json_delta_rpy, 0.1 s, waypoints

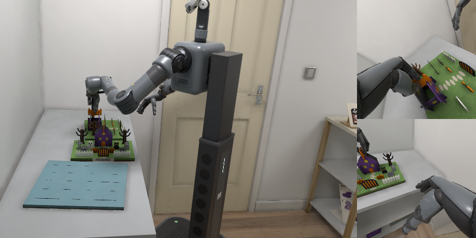R 430 -110 78, -10 52 -85, 99 2 -10, 96, tips 17 -13 122, 29 106 123, 6 107 125, -18 107 121. L 557 214 129, 6 -5 -100, -70 71 -8, 0, tips 17 -40 123, 24 -53 125, 6 -53 124, -14 -43 56. Base. Camera -810 1639 764, 47 -82 -32, -85 -52 9

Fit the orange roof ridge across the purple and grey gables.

{"right": {"position": {"x": 0.4, "y": 1.1, "z": -0.1}, "rotation": {"roll": -0.4, "pitch": 0.0, "yaw": 0.1}, "thumb": {"thumb_x": 0.0, "thumb_y": 0.1, "thumb_z": 0.0}}, "left": {"position": {"x": 0.0, "y": -0.1, "z": -2.3}, "rotation": {"roll": 0.0, "pitch": 0.2, "yaw": 0.0}, "grip": 0.02, "thumb": {"thumb_x": 0.1, "thumb_y": 2.7, "thumb_z": 0.4}, "index": {"index_x": 0.1, "index_y": -3.3, "index_z": 0.4}, "middle": {"middle_x": 0.0, "middle_y": -3.1, "middle_z": 0.3}, "ring": {"ring_x": 0.2, "ring_y": 0.4, "ring_z": 0.4}}, "base": {"forward": -0.2, "left": 0.1, "turn_left": 0.0}}
